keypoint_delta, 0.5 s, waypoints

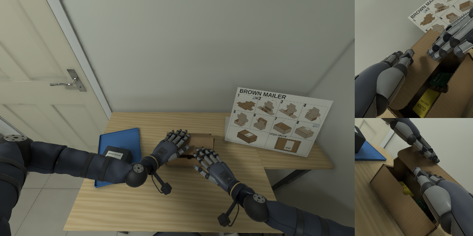R 121 620 245, -26 88 40, -48 -47 74, 29, tips 56 104 75, 26 141 100, 4 154 102, -18 145 96, -40 123 85. L -6 589 318, 29 88 37, -54 47 -70, 31, tips 55 -104 74, 27 -145 95, 4 -153 102, -18 -145 97, -40 -123 85. Base. Head 0 48. Camera 716, 0 74 67, 100 0 0

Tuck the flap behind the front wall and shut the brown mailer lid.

R500538508503503495498500502i500503496m500500500r500499502l500500501 L499520486502498502498503496t500500500i499501501m500500500l500499500 B500500500 E499501
